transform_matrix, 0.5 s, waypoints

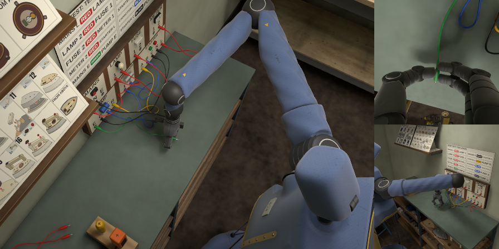R 596 -317 42, 1 0 -100, 18 -98 0, 2, tips 0 -13 158, 15 11 158, -15 13 160. Base. Camera 353 367 1489, 12 -47 -87, -92 -37 7
matrix: 0.984 0.178 0.010 0.596 0.178 -0.984 0.004 -0.317 0.010 -0.002 -1.000 0.042; gripper: 0.002; thumb: 0.000 -0.013 0.158; index: 0.015 0.011 0.158; middle: -0.015 0.013 0.160
base: 0.000 0.000 0.000

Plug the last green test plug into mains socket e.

matrix: 0.952 -0.307 0.011 0.598 -0.307 -0.952 0.005 -0.285 0.009 -0.008 -1.000 0.092; gripper: 0.000; thumb: 0.000 -0.003 0.152; index: 0.015 0.004 0.155; middle: -0.015 0.003 0.155
